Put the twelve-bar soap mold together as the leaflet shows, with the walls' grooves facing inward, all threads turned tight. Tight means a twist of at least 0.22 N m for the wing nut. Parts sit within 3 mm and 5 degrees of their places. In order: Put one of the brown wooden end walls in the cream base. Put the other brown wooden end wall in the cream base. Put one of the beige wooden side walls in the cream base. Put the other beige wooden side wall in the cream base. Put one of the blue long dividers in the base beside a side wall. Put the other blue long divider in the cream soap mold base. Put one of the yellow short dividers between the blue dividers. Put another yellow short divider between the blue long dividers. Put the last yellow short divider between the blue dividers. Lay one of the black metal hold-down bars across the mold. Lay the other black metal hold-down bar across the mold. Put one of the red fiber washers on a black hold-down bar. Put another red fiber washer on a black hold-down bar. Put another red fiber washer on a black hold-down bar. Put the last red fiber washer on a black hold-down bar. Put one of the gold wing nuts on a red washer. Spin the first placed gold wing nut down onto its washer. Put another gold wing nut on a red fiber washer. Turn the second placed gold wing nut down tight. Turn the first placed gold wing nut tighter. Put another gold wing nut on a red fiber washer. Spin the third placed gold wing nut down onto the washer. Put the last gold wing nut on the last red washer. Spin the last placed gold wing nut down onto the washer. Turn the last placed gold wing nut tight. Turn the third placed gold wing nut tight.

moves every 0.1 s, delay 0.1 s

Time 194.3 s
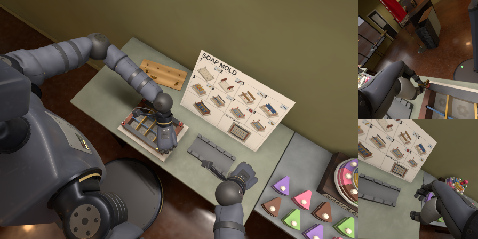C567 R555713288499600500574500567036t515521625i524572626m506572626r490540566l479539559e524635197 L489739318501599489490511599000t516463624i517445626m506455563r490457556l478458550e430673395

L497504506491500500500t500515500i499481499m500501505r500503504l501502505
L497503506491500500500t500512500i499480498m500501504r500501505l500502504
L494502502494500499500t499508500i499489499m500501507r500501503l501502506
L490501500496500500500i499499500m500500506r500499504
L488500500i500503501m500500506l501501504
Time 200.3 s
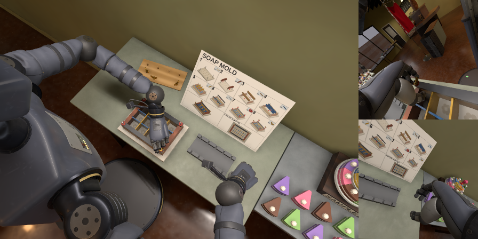C567 R555713288499600500574500567036t515521625i524572626m506572626r490540566l479539559e524635197 L482741323502596472490528596024t515478624i514423625m506456574r490460566l479461560e416680398

L502499497i501503500
hold
hold
hold
hold
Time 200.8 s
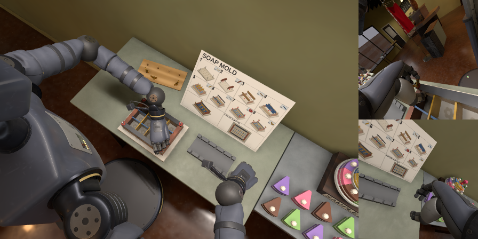C567 R555713288499600500574500567036t515521625i524572626m506572626r490540566l479539559e524635197 L482741321502596472490528596022t515479624i515427625m506456574r490460566l479461560e418679397

L500499500t500498500i500503500
L501497500t501493499i501507499m500500498r500500499l500500498
L501492500t500498500i500502500m499500500r499500500l501500500
L500486501t500494499i500506499m500500499r500500499l500500499
L501481509501497500500t500502500i499499500m500500501r500500501l500500501
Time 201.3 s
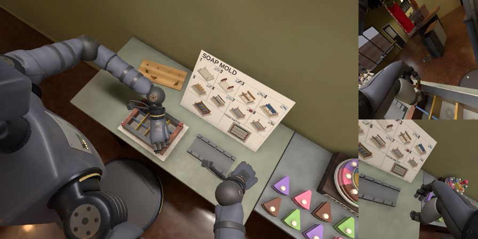C567 R555713288499600500574500567036t515521625i524572626m506572626r490540566l479539559e524635197 L482739321502596472490528596016t515474624i516431625m506457573r490460565l479461559e418678398

L504480520502494500500
L508484537503491500500t500504501m500500501
L512491550503488501500e484484516
L514498558503486501500e483486514
L515502561504486501500e485490510
